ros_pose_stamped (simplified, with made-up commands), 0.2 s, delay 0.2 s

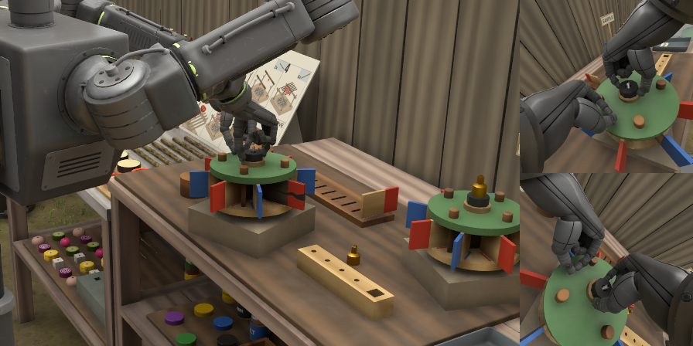R 461 -36 168, 0 0 -100, 99 -15 0, 20, tips 13 15 104, 13 60 105, 6 36 62, -8 34 55, -18 33 50. L 476 23 154, -27 -32 -91, -74 67 -1, 0, tips 17 -33 103, 14 -45 103, 6 -37 60, -8 -34 54, -18 -33 48. Base. Camera -557 -1137 705, 64 68 -36, 74 -68 3
right_pose: {position: {x: 0.4614, y: -0.0360, z: 0.1681}, orientation: {x: 0.759, y: 0.652, z: -0.001, w: 0.002}}
right_gripper: {position: 0.0205}
right_thumb: {thumb_x: 0.0130, thumb_y: 0.0153, thumb_z: 0.1043}
right_index: {index_x: 0.0130, index_y: 0.0604, index_z: 0.1053}
right_middle: {middle_x: 0.0056, middle_y: 0.0363, middle_z: 0.0621}
right_ring: {ring_x: -0.0080, ring_y: 0.0337, ring_z: 0.0551}
right_little: {little_x: -0.0183, little_y: 0.0331, little_z: 0.0499}
left_pose: {position: {x: 0.4762, y: 0.0227, z: 0.1540}, orientation: {x: 0.397, y: -0.893, z: 0.093, w: 0.194}}
left_gripper: {position: 0.0000}
left_thumb: {thumb_x: 0.0170, thumb_y: -0.0325, thumb_z: 0.1027}
left_index: {index_x: 0.0142, index_y: -0.0454, index_z: 0.1029}
left_middle: {middle_x: 0.0056, middle_y: -0.0367, middle_z: 0.0604}
left_ring: {ring_x: -0.0081, ring_y: -0.0344, ring_z: 0.0535}
left_little: {little_x: -0.0175, little_y: -0.0328, little_z: 0.0485}
base: {forward: 0.0000, left: 0.0000, turn_left: 0.000}

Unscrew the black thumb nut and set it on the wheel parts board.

right_pose: {position: {x: 0.4622, y: -0.0355, z: 0.1677}, orientation: {x: 0.723, y: 0.690, z: -0.002, w: -0.001}}
right_gripper: {position: 0.0014}
right_thumb: {thumb_x: 0.0161, thumb_y: 0.0476, thumb_z: 0.0930}
right_index: {index_x: 0.0175, index_y: 0.0294, index_z: 0.0922}
right_middle: {middle_x: 0.0056, middle_y: 0.0363, middle_z: 0.0596}
right_ring: {ring_x: -0.0080, ring_y: 0.0337, ring_z: 0.0531}
right_little: {little_x: -0.0173, little_y: 0.0331, little_z: 0.0479}
left_pose: {position: {x: 0.4749, y: 0.0233, z: 0.1446}, orientation: {x: 0.397, y: -0.892, z: 0.088, w: 0.195}}
left_gripper: {position: 0.0061}
left_thumb: {thumb_x: 0.0129, thumb_y: -0.0260, thumb_z: 0.1046}
left_index: {index_x: 0.0126, index_y: -0.0531, index_z: 0.1054}
left_middle: {middle_x: 0.0056, middle_y: -0.0366, middle_z: 0.0604}
left_ring: {ring_x: -0.0081, ring_y: -0.0344, ring_z: 0.0536}
left_little: {little_x: -0.0172, little_y: -0.0327, little_z: 0.0485}
